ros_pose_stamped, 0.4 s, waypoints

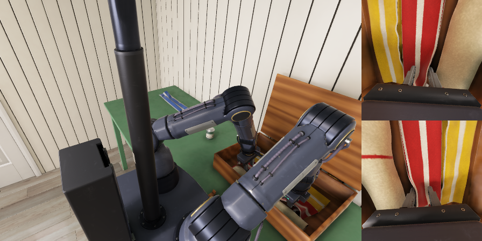R 543 -167 37, 27 1 -96, 96 2 27, 32. L 539 78 37, 27 0 -96, -96 -2 -27, 32. Base. Camera -133 -366 794, 43 72 -55, 86 -51 -1
right_pose: {position: {x: 0.5434, y: -0.1673, z: 0.0373}, orientation: {x: 0.694, y: 0.706, z: 0.099, w: 0.095}}
right_gripper: {position: 0.0319}
left_pose: {position: {x: 0.5387, y: 0.0779, z: 0.0368}, orientation: {x: -0.708, y: 0.693, z: -0.098, w: 0.099}}
left_gripper: {position: 0.0320}
base: {forward: 0.0000, left: 0.0000, turn_left: 0.000}

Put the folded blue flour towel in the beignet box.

right_pose: {position: {x: 0.5358, y: -0.1671, z: 0.1126}, orientation: {x: 0.699, y: 0.712, z: 0.052, w: 0.049}}
left_pose: {position: {x: 0.5307, y: 0.0778, z: 0.1117}, orientation: {x: -0.713, y: 0.698, z: -0.049, w: 0.049}}
base: {forward: 0.0001, left: -0.0001, turn_left: 0.000}
